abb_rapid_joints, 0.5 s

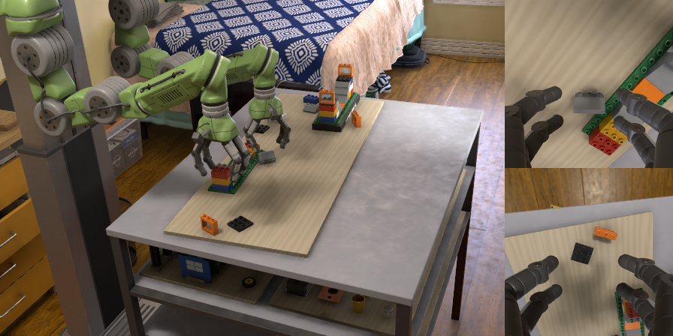R joints -1 4 92 20 114 155 -61, 549 -187 181, 0 0 -100, -100 7 0, 66, tips 19 -41 147, 18 41 147, -18 40 146, -18 -41 146. L joints -6 -14 85 38 55 -141 101, 510 152 81, 0 0 -100, -76 -65 0, 60, tips 18 38 147, 18 -38 147, -18 -38 147, -18 38 147. Torso joints 762. Base. Camera 1242 -1357 923, -41 78 -48, 90 43 -7
T_ROB_R: MoveAbsJ [-1.3,4.1,91.5,20.3,113.6,155.5,-61.2], vmax, fine, tool0;
T_ROB_R: g_MoveTo 65.7;
T_ROB_R: Set_thumb [18.9,-40.9,146.6];
T_ROB_R: Set_index [18.4,40.7,146.6];
T_ROB_R: Set_middle [-18.4,40.3,146.5];
T_ROB_R: Set_ring [-18.4,-40.5,146.4];
T_ROB_L: MoveAbsJ [-5.9,-13.7,85.2,38.0,55.2,-141.3,101.4], vmax, fine, tool0;
T_ROB_L: g_MoveTo 60.1;
T_ROB_L: Set_thumb [18.5,38.1,146.8];
T_ROB_L: Set_index [18.4,-38.0,146.7];
T_ROB_L: Set_middle [-18.4,-38.0,146.9];
T_ROB_L: Set_ring [-18.4,38.0,146.8];
Set_torso [762.2];
Set_base [0.0,0.0,0.0];

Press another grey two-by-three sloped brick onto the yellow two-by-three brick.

T_ROB_R: g_MoveTo 65.8;
T_ROB_R: Set_index [18.4,40.4,146.6];
T_ROB_R: Set_middle [-18.4,40.8,146.2];
T_ROB_R: Set_ring [-18.4,-39.9,147.1];
T_ROB_L: MoveAbsJ [-5.9,-13.8,78.6,41.1,50.1,-134.3,96.2], vmax, fine, tool0;
T_ROB_L: g_MoveTo 60.0;
T_ROB_L: Set_thumb [18.5,38.2,146.9];
T_ROB_L: Set_index [18.4,-37.9,146.9];
T_ROB_L: Set_middle [-18.4,-38.4,146.9];
T_ROB_L: Set_ring [-18.4,38.5,146.9];
Set_base [0.2,0.2,0.0];
